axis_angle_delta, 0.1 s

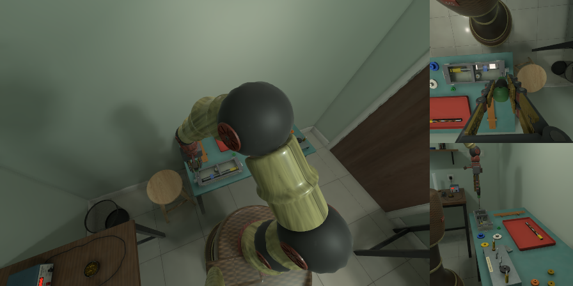R 425 227 967, -1 -3 -100, -19 98 -3, 31. Base. Camera 45 183 1745, 55 -8 -83, -15 -99 0

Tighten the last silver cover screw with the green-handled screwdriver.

position: 0.0 0.4 -0.3; rotation: 0.03 -0.02 -1.00 31.5; gripper: 0.1
base: 0.0 0.0 0.0
